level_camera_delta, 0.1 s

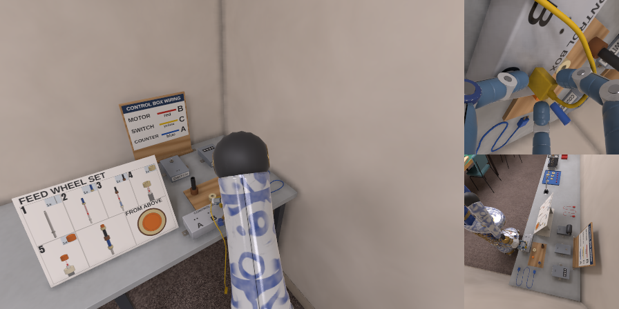R -34 675 634, -37 73 57, -40 -68 61, 33, tips 0 -23 145, 22 12 146, -22 12 147. Base. Head -33 35. Camera 1527, 0 57 82, 100 0 0

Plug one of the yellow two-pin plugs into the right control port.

R502505497499500500517t500476504i502502500m500500500
